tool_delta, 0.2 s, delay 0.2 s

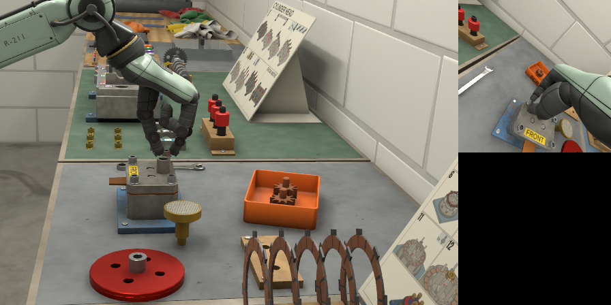R -86 350 1082, 0 100 0, 99 0 16, 1, tips 19 41 149, 22 69 150, 8 54 76, -13 51 68. Camera 452, 2 31 95, 100 -5 0

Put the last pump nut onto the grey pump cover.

R499500506500500500499t501509497i501491497m500500500r500500500
